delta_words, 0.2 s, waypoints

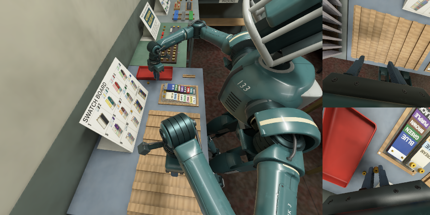R -64 640 744, -1 100 0, 62 1 -79, 14. L 21 485 151, 1 100 0, 13 0 99, 66. Base. Camera 1515, -4 79 61, 100 5 0

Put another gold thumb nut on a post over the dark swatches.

R right 6 up 1 near 11 ccw 27 close 14 L up 1 B500500500
